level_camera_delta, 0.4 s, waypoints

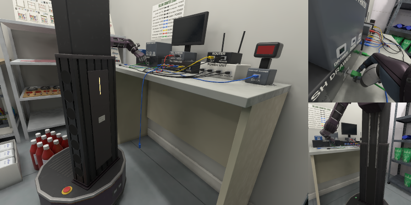R -73 53 1240, 43 85 29, 59 -3 -80, 3, tips 13 28 104, 13 50 106, 6 38 53, -9 36 47, -18 35 42. Base. Camera 939, 2 31 95, 100 -6 0

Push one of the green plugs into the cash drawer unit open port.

R493501495500500500497t503514495i503484494m500500500r500500500l500500500 B500500500
